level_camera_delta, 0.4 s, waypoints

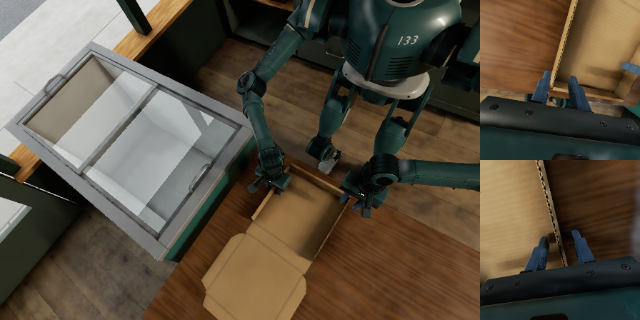R -75 960 345, -5 100 -7, -81 0 59, 40. L 154 872 252, -26 96 -8, -83 -18 53, 30. Base. Camera 1800, -18 88 43, 98 20 0

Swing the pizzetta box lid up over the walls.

R500500500500500500460 L503486468502550507530
